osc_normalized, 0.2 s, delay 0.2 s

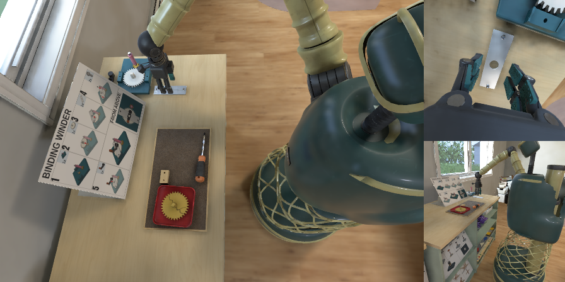R 668 -339 801, 0 0 -100, -4 -100 0, 56. Base. Camera 395 270 1668, 8 -37 -93, -100 -2 -8

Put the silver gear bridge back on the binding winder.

[0.000, 0.000, -0.021, 0.001, 0.001, 0.014, -0.01, 0.000, 0.000, 0.000]
